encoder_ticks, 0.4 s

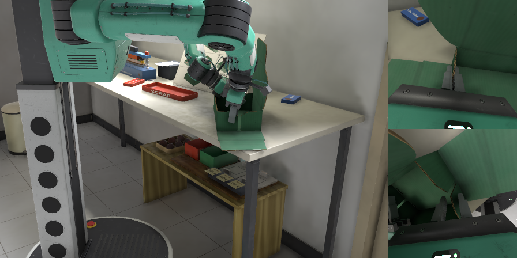R joints 92 27 -114 107 -85 48 -88, 501 -13 59, -8 35 -94, -31 -90 -31, 26. L joints 74 52 -113 126 1 -70 103, 553 213 47, 81 -2 -58, -3 -100 1, 2. Torso joints 635. Base. Camera 384 -1278 483, -1 94 -35, 100 1 0
3098,2357,746,3260,1086,2596,1041,26,2891,2637,759,3484,2056,1247,3224,2,635,0,0,2048

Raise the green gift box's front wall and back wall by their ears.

3132,2334,716,3313,939,2557,1039,26,2872,2634,754,3476,2009,1235,3244,0,634,0,0,2048
